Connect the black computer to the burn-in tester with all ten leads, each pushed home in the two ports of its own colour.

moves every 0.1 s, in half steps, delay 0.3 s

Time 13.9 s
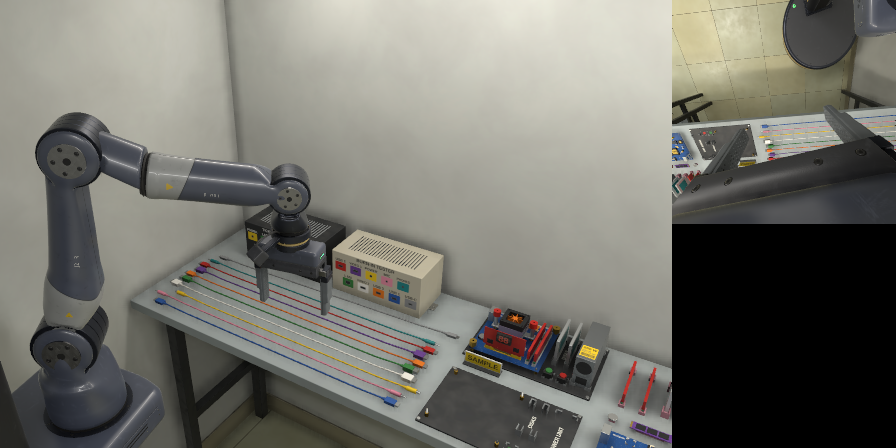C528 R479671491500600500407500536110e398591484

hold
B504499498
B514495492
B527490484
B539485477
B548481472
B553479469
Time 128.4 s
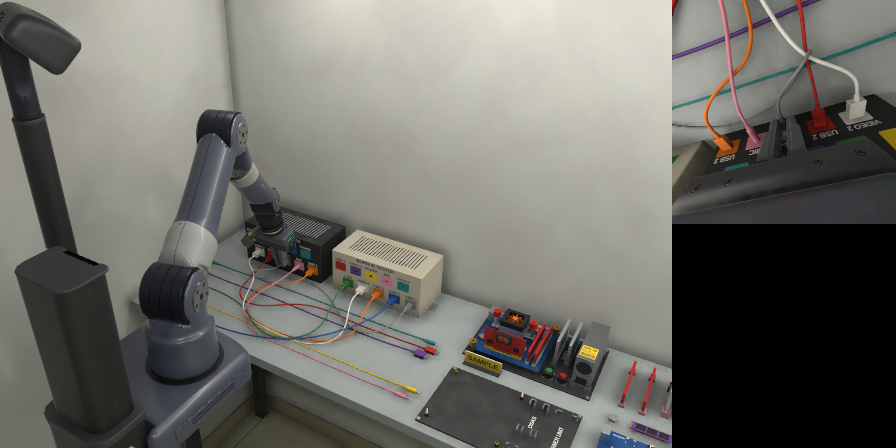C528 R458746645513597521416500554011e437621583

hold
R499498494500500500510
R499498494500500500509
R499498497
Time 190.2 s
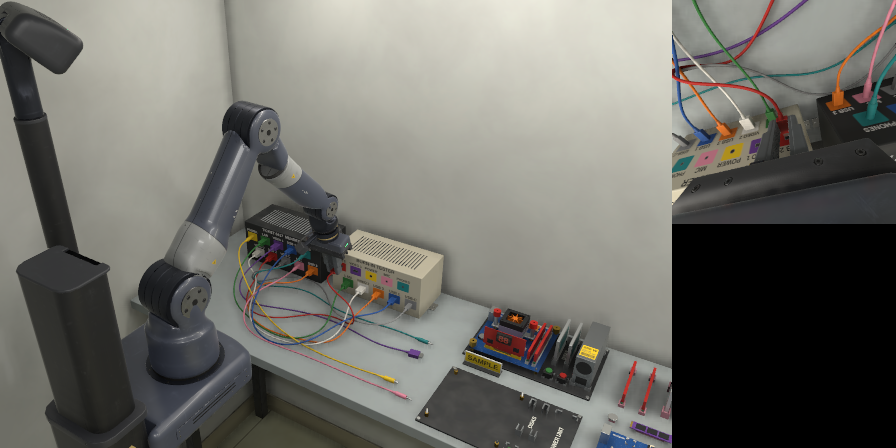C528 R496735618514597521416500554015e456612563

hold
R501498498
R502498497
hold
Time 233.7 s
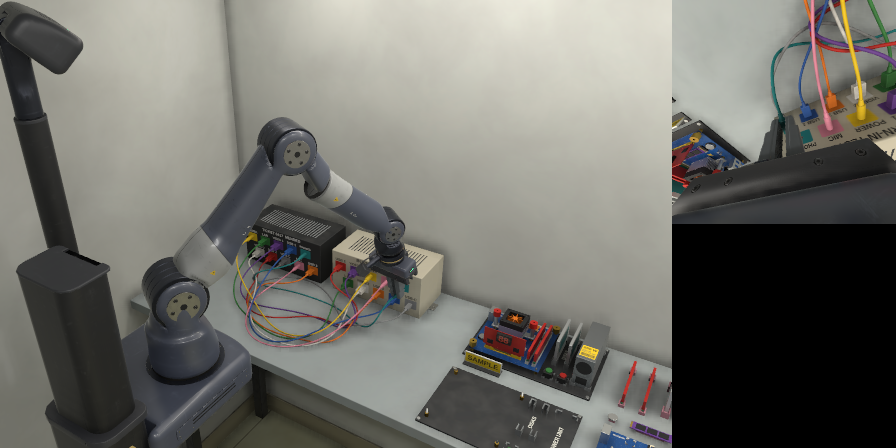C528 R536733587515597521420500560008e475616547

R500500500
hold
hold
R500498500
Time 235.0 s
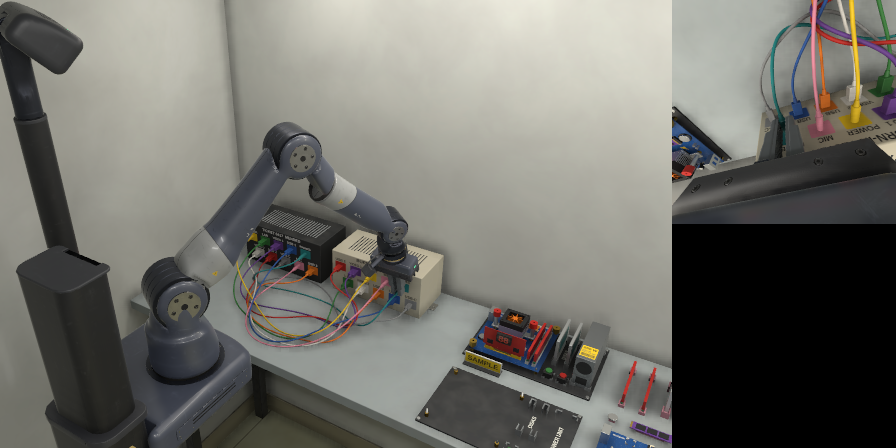C528 R537735593514597522416500554008e477619549

R514498519
R516500523
hold
hold
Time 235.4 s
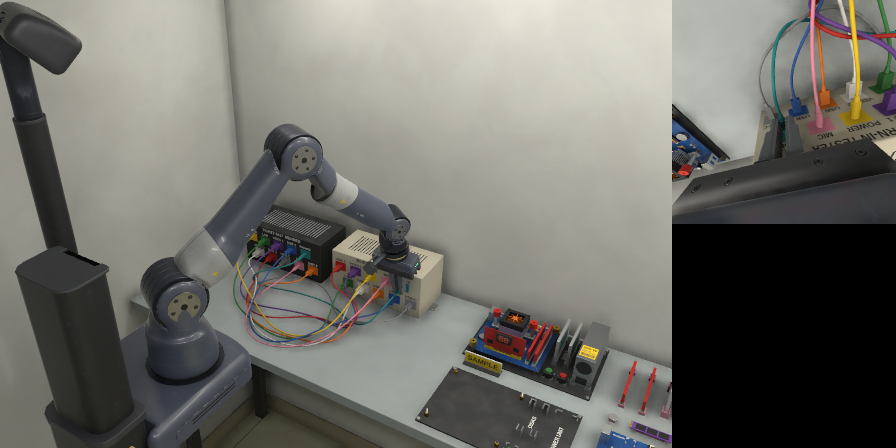C528 R538734594513597521416500554008e478620550

R506500509
R503500502
R499500497
R498498496
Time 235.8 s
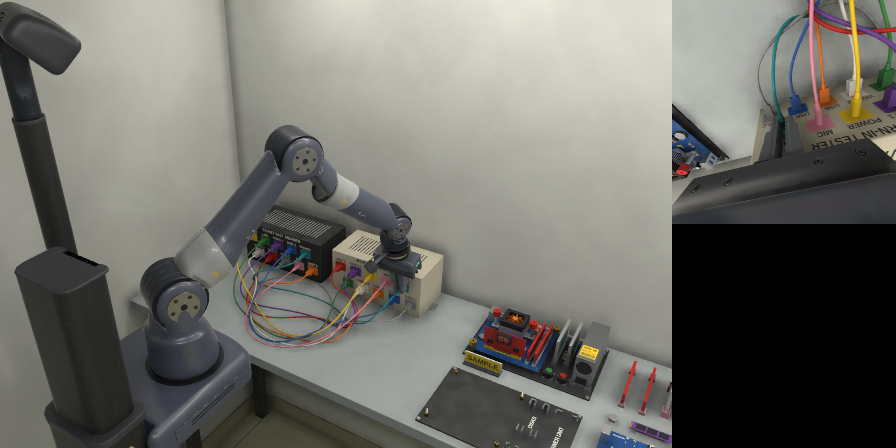C528 R539734595513597521416499554008e478621550

R498498496
hold
R498498496
hold
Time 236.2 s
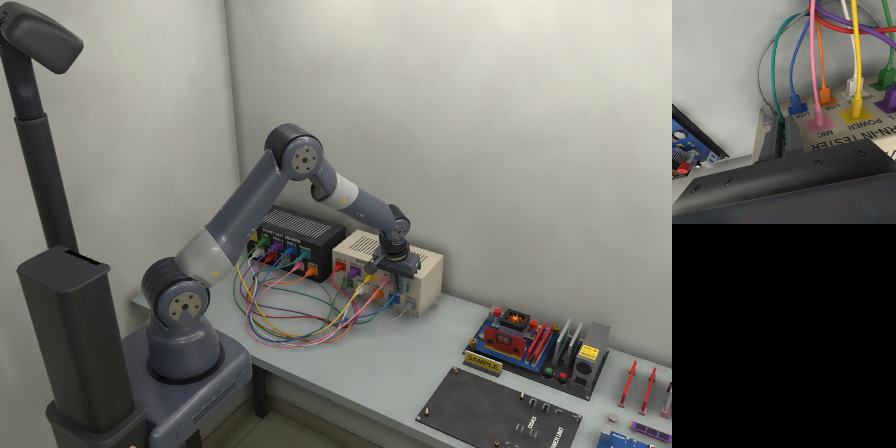C528 R539735595514597522416500554008e477620550

R498498496500500500510
R498498496500500500509
R498498496
hold
R498496499
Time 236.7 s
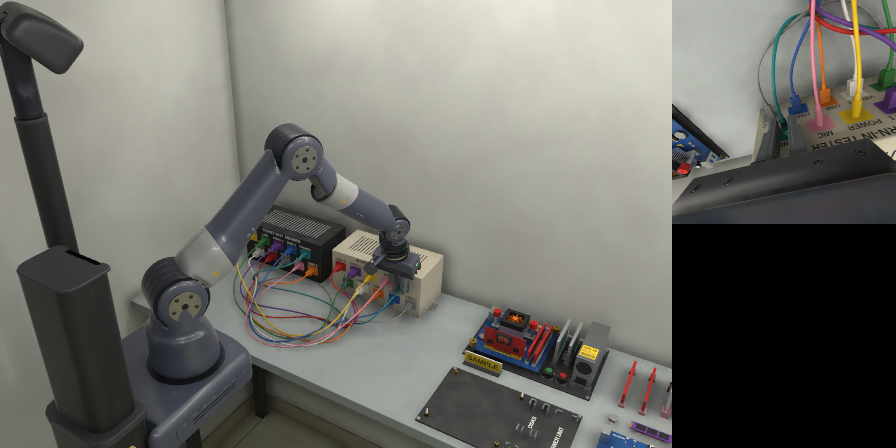C528 R539735594514597522416500554018e477620550

R498484496
R494468491
R490450482
R490438472
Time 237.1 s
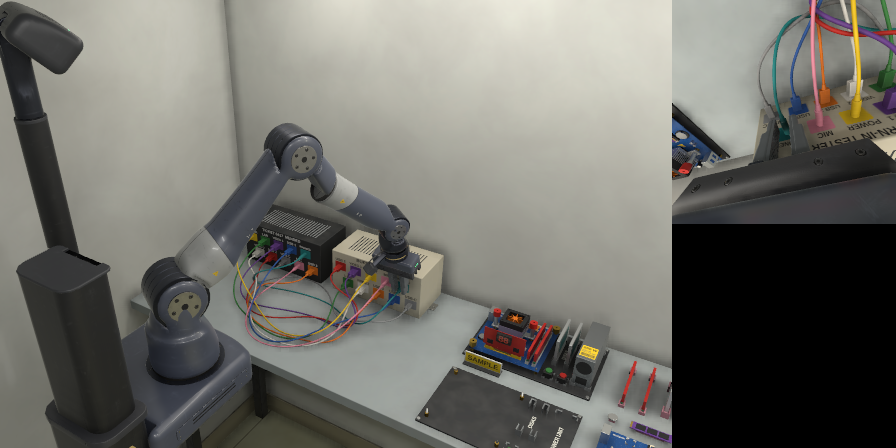C528 R538734594514597522416500554017e477619549

R491438456
R491440444500500500540
R491444437499502502540
R492448432499500502540
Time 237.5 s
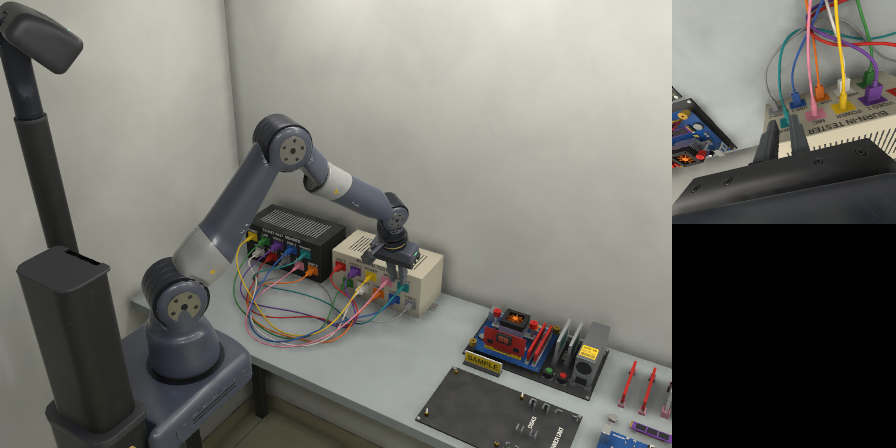C528 R537721588514596522416500554017e471611543

R492450432500500500540
R492448432500500500540
R491450434500500500540
R493452438500500500540
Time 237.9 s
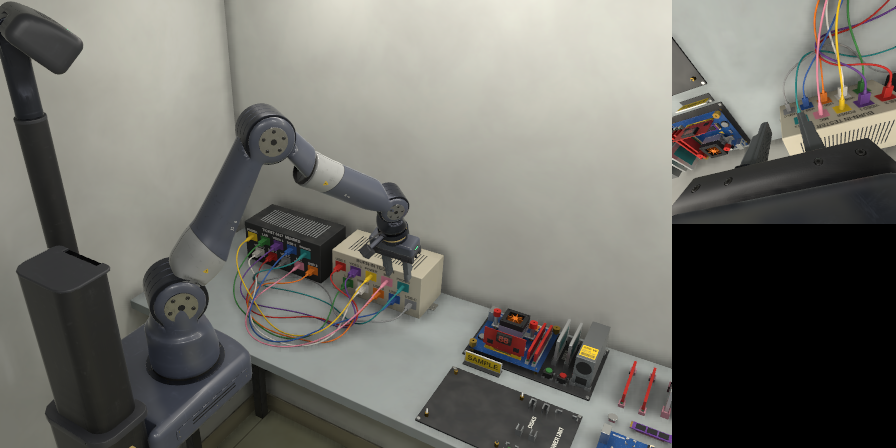C528 R535711575514597522416500554044e466605536

R492460450500500500540
R496470462500500500535
R497484479
hold
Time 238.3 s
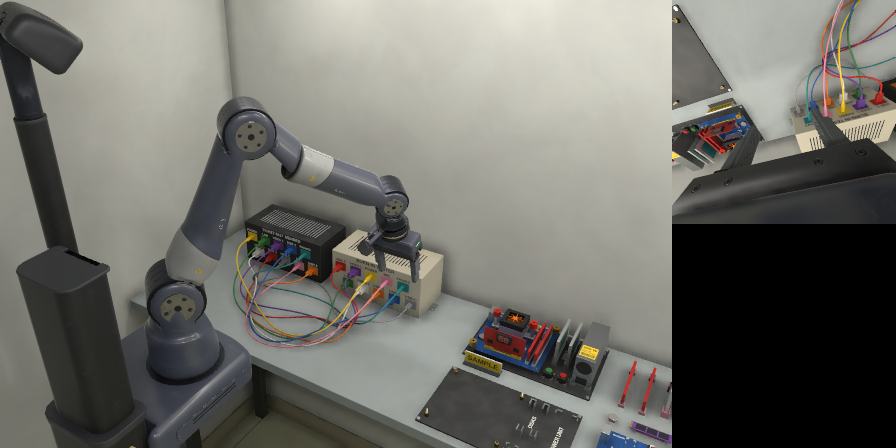C528 R534699560514596523416500555084e456598527

hold
hold
hold
hold
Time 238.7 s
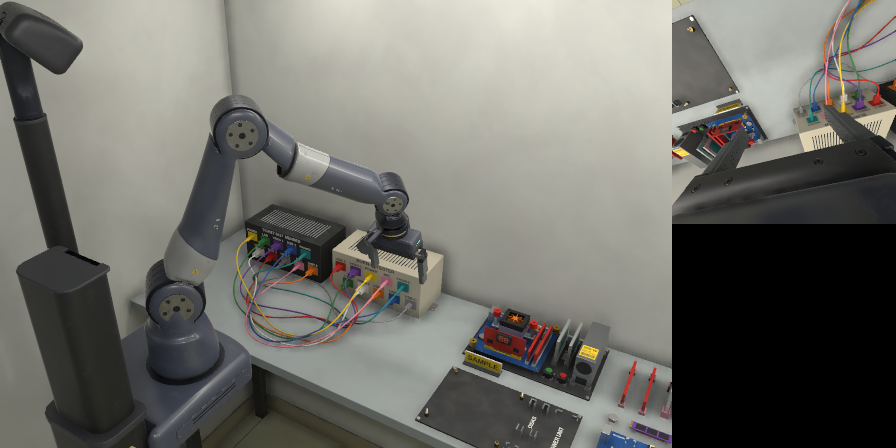C528 R534698558514596522416500555110e455597525

hold
R499500502
hold
hold
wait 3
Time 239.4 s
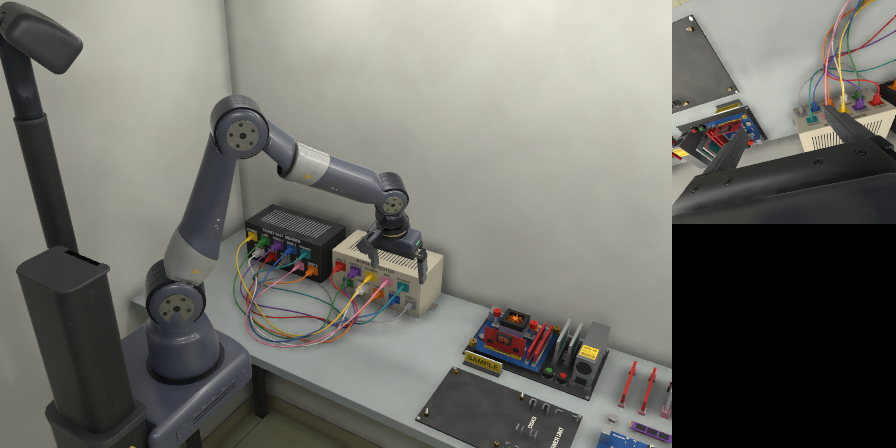C528 R533698558514596522416500555110e455597526

hold
hold
hold
hold
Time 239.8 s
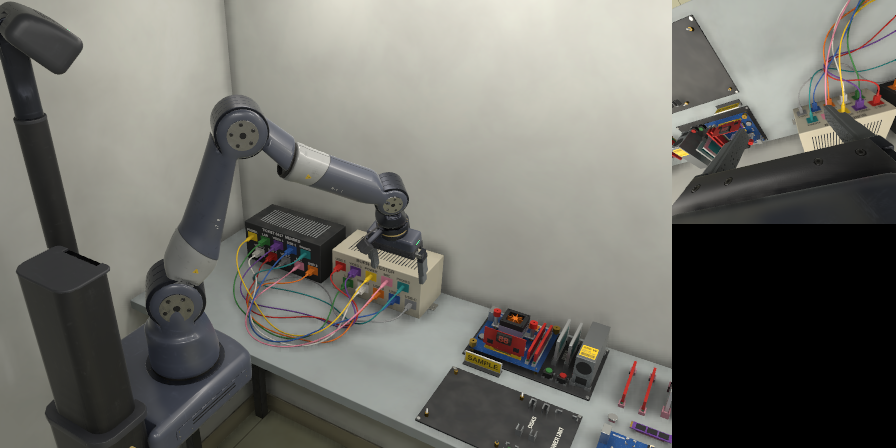C528 R534698558514596522416500555110e455597526

hold
hold
hold
hold
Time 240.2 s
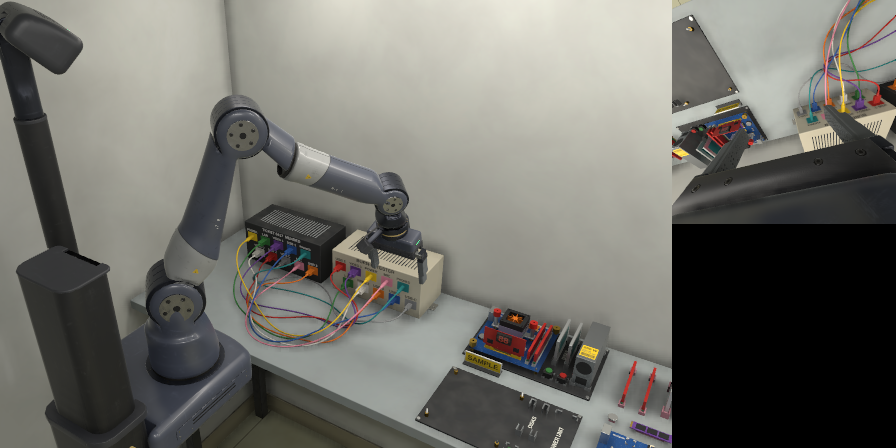C528 R534698558514596522416500555110e455597526

done
